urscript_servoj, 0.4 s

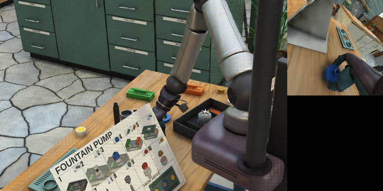R joints 30 57 15 112 64 27 -151, 441 7 30, 0 0 -100, 36 93 0, 56, tips 15 9 125, 23 79 126, 7 81 126, -10 40 66, -21 39 59. Torso joints 742. Base. Camera -493 985 1017, 61 -61 -50, -73 -68 -4
servoj([0.5262, 0.9876, 0.2700, 1.9483, 1.1132, 0.4756, -2.6396])
rq_move(105)
set_thumb([0.015, 0.009, 0.125])
set_index([0.023, 0.079, 0.126])
set_middle([0.007, 0.081, 0.126])
set_ring([-0.010, 0.040, 0.066])
set_little([-0.021, 0.039, 0.059])
set_torso([0.742])
set_base([0.000, 0.000, 0.0000])

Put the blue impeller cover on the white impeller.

servoj([0.5183, 0.9549, 0.2636, 1.9599, 1.1020, 0.4903, -2.6122])
rq_move(158)
set_thumb([0.018, 0.048, 0.116])
set_index([0.023, 0.062, 0.122])
set_middle([0.006, 0.061, 0.120])
set_ring([-0.010, 0.040, 0.062])
set_little([-0.021, 0.040, 0.057])
